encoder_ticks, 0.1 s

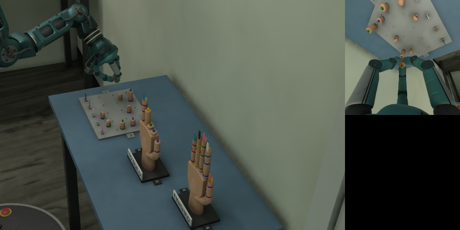R joints -60 4 99 -44 -87 -80, 356 301 140, 25 28 -93, -80 60 -3, 9, tips 0 -13 152, 10 6 152, -12 7 152. Torso joints 811. Base. Camera 905 -1133 1088, -19 79 -58, 96 27 5
1369,2097,3169,1548,1054,1140,9,0,-13,152,10,6,152,-12,7,152,811,0,0,2048

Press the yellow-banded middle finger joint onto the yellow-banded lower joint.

1395,2084,3242,1572,942,1339,30,0,15,133,-25,-14,119,23,-12,122,811,0,0,2048
